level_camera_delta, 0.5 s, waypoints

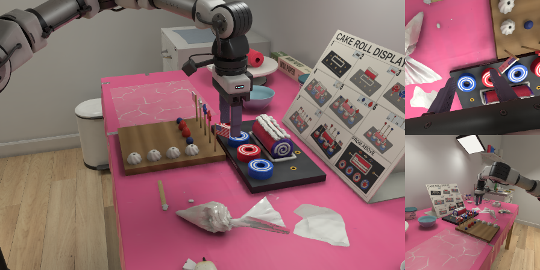R 55 381 788, 1 100 0, -26 0 97, 61. Base. Camera 1280, -1 46 89, 100 1 0

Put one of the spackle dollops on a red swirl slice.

R364541529500500501493 B500500500
